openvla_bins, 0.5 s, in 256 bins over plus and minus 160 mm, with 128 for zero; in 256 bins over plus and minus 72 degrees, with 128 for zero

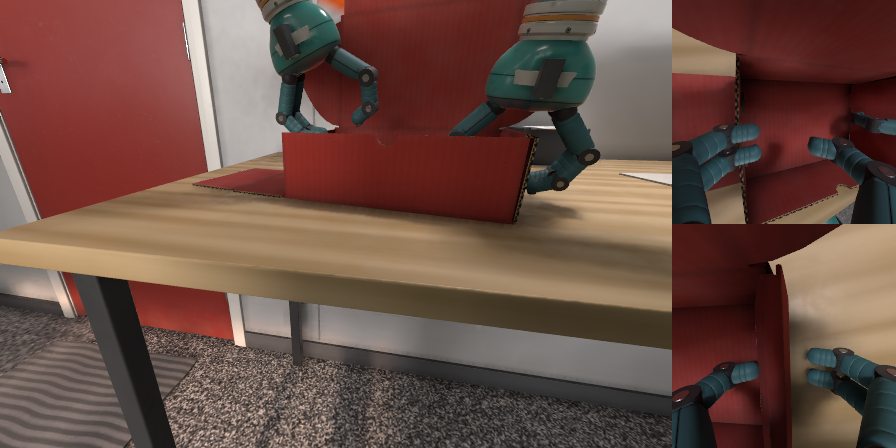R 198 -47 344, -2 85 52, 93 21 -31, 45, tips 0 -32 129, 12 30 131, -12 30 130. L 6 -123 388, 41 83 38, 84 -17 -52, 45, tips 0 32 129, 12 -31 131, -12 -30 130. Base. Camera 95, 0 -94 -35

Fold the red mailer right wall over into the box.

129 131 129 125 131 123 89 128 129 128 128 128 128 128 128 128 128 128 128 128 128 128 100 128 128 128 128 129 128 128 127 128 128 128 128
